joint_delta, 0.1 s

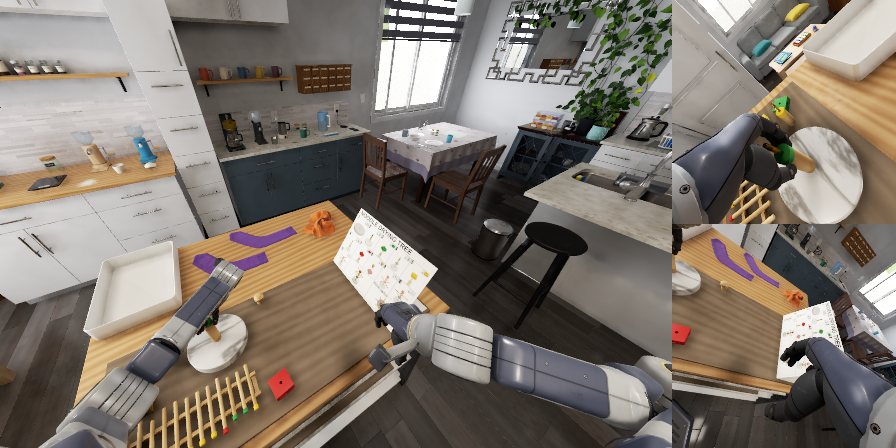R joints 58 66 -98 136 35 -83 60, 363 -122 1192, 0 0 -100, 97 26 0, 70, tips 15 5 125, 24 90 126, 6 89 125, -10 40 66, -22 39 60. L joints 42 47 -67 59 11 -103 123, 496 412 1014, 3 2 -100, 40 -92 0, 23, tips 15 -28 124, 24 -66 126, 7 -65 125, -10 -43 56, -22 -42 51. Torso joints 831. Base. Head 0 37. Camera 120 0 1706, 79 0 -61, 0 -100 0

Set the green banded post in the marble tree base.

R499499499498498501500499t500501500i500500499m500500500r500500500l501500500 L637475371641462614317485t502486496i498510497m500504499r500500500l500500500 B500500500
